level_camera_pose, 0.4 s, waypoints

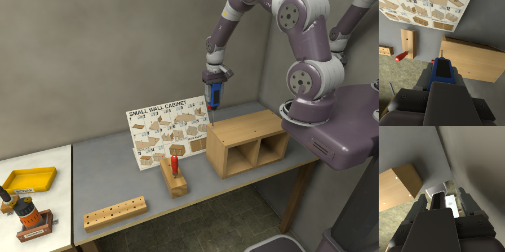R 630 481 1036, 0 100 -1, 99 0 17, 80. L 100 484 910, 1 100 -3, 93 0 38, 46. Base. Camera 1659, -1 57 82, 100 2 0
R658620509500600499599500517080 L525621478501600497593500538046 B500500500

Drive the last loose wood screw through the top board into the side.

R657620509500600499599500517080 L525624477502600497593500537036
